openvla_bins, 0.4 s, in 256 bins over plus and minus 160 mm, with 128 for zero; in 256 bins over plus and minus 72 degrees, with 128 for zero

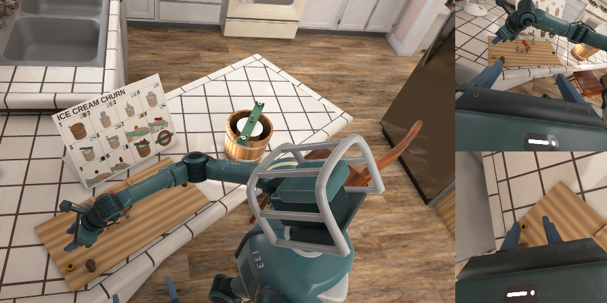R -465 260 1058, -70 53 48, -15 -76 63, 46. L -194 323 822, -33 -37 87, 94 -23 26, 110. Base. Camera 1150, 15 -65 -75

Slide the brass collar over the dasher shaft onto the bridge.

118 161 128 128 124 127 106 128 128 128 128 128 128 255 128 128 128
